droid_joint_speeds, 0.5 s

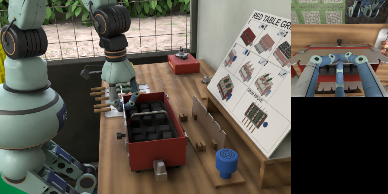R joints 44 15 118 12 41 -113, 287 -283 138, 2 2 -100, 50 86 3, 4, tips 0 -10 143, 8 3 142, -10 7 144. Torso joints 252. Base. Camera 279 -1024 507, 10 90 -42, 99 -13 -5

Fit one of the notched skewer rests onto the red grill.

[-0.01, -0.10, -0.12, -0.05, 0.21, 0.08, 0.98, 0.000, -0.003, 0.000, 0.000, 0.000, 0.000, 0.000, 0.000, 0.000, 0.000, 0.000, 0.000, 0.000]
